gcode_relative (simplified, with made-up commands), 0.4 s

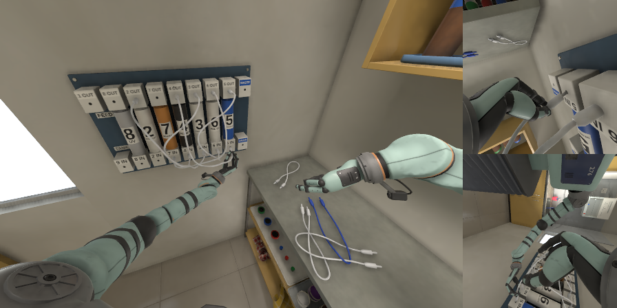R 431 -60 1209, 50 54 -67, -74 68 0, 34, tips 13 7 105, 13 71 106, 6 36 62. L 649 235 1088, 62 6 78, -56 73 39, 0, tips 14 -31 105, 17 -45 106, 4 -40 104. Base. Head 20 34. Camera 91 30 1511, 76 28 -58, 34 -94 -1

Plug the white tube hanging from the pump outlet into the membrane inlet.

T1 G91 G1 X0.0 Y0.0 Z0.0 A0.0 B0.0 C0.0 S34.1
T2 G91 G1 X9.6 Y-6.8 Z-5.8 A2.0 B-2.6 C6.4 S0.0
T2 M100 (thumb) 0.9 -5.8 -2.9
T2 M100 (index) -0.4 5.1 -2.5
T2 M100 (middle) 0.0 2.0 -1.1
